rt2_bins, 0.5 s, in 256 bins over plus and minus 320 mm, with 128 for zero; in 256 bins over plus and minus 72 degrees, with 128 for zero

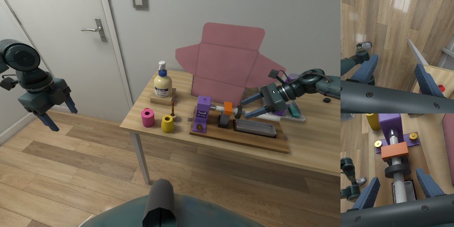R 532 -336 128, 19 68 -71, 96 -26 1, 73. L 461 329 180, 0 0 -100, 96 -28 0, 74. Base. Head -3 44. Camera 111 -4 527, 71 -3 -70, -5 -100 0

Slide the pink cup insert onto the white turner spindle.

0 125 150 147 98 133 176 70 128 128 128 128 128 128 83 128 128 128 128 128
